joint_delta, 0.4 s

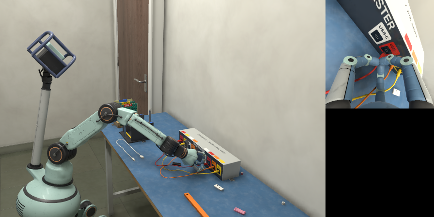R joints 59 34 75 77 43 -26, 519 -553 841, 77 -21 -60, 1 -94 35, 1, tips 0 -9 132, 6 3 134, -7 6 133. Torso joints 22. Base. Camera -594 -1482 1669, 62 71 -34, 75 -66 2

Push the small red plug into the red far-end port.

Rt500512491i484492484m516489485 B500500500
